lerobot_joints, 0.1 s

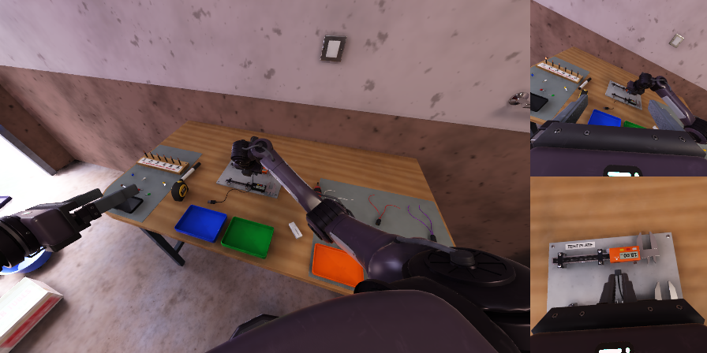R joints 44 11 -24 67 -47 -87 -79, 674 -196 51, 36 -30 -89, -63 -78 1, 11. L joints -2 56 29 142 -61 -5 -71, 459 177 325, 71 -61 -35, -52 -79 33, 110. Torso joints 736. Camera 130 -29 609, 64 -26 -72, -37 -93 0
{"right_j1.pos": 43.7, "right_j2.pos": 11.2, "right_j3.pos": -24.0, "right_j4.pos": 66.6, "right_j5.pos": -47.0, "right_j6.pos": -87.4, "right_j7.pos": -79.3, "right_grip.pos": 10, "left_j1.pos": -2.4, "left_j2.pos": 56.2, "left_j3.pos": 28.6, "left_j4.pos": 142.4, "left_j5.pos": -61.3, "left_j6.pos": -4.5, "left_j7.pos": -71.5, "left_grip.pos": 100, "t1.pos": 736.4}

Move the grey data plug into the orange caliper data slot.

{"right_j1.pos": 44.9, "right_j2.pos": 12.7, "right_j3.pos": -27.5, "right_j4.pos": 63.4, "right_j5.pos": -44.9, "right_j6.pos": -83.0, "right_j7.pos": -79.2, "right_grip.pos": 0, "left_j1.pos": -2.4, "left_j2.pos": 56.1, "left_j3.pos": 28.6, "left_j4.pos": 142.4, "left_j5.pos": -61.3, "left_j6.pos": -4.5, "left_j7.pos": -71.5, "left_grip.pos": 100, "t1.pos": 736.4}
